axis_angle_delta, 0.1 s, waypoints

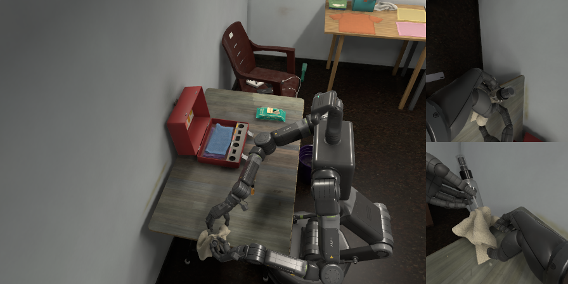R 491 298 767, 2 34 -94, 86 48 19, 54, tips 15 13 124, 21 81 126, 4 81 125, -12 81 122, -28 83 109. L 481 413 835, 78 -63 -7, -35 -52 78, 25, tips -2 -28 121, 21 -63 124, 5 -72 127, -12 -74 122, -27 -64 109. Base. Camera 248 1167 2257, 19 -68 -71, -97 -23 -4

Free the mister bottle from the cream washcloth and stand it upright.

right position: 0.1 -0.6 1.0; rotation: 0.90 -0.04 0.43 0.7; gripper: 5.4; thumb: 0.0 -0.1 0.0; index: 0.0 0.0 0.0; middle: 0.0 0.0 0.0; ring: 0.0 0.0 0.0; little: 0.0 0.1 0.1
left position: 0.1 0.4 0.4; rotation: 0.87 0.26 -0.43 2.3; gripper: 1.1; thumb: 1.3 -3.8 -1.6; index: -0.1 1.9 -0.8; middle: -0.1 1.7 -0.6; ring: 0.0 0.5 -0.1; little: 0.0 -0.1 0.0
base: 0.0 -0.1 0.0
